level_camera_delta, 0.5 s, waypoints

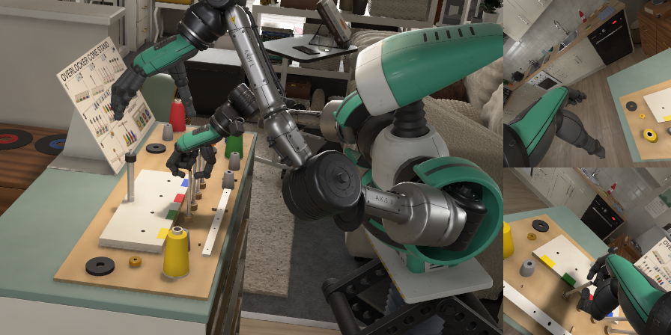R -93 649 1292, -6 100 -1, -100 -6 -4, 8, tips 17 30 106, 18 64 108, 7 44 75, -10 40 66, -22 39 60. L -132 376 996, 0 100 0, 99 0 15, 96, tips 15 12 123, 21 -106 124, 4 -106 125, -13 -107 122, -28 -104 102. Base. Camera 1627, 3 43 90, 100 -8 0

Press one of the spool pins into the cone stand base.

R500500500500500500493t500505500i500495500m500500500r500500500l500500499 L500500500500500500500 B500500500
